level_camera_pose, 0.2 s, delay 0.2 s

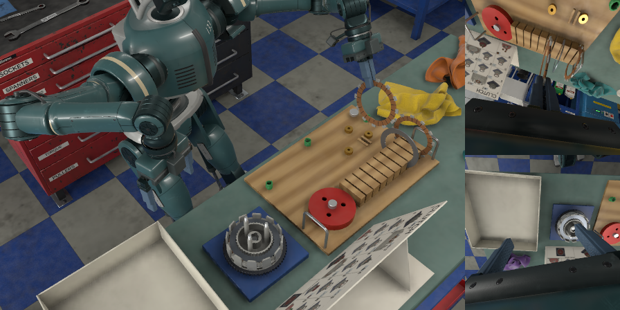R -182 846 673, 0 100 0, 59 0 81, 110. L 320 909 1054, 25 81 -53, 77 17 61, 2. Base. Camera 2032, -4 74 67, 100 6 0
R454711418500600500559500581110 L580727514525581447577517561002 B500500500

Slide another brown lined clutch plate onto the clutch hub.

L563724496502576435571545554000
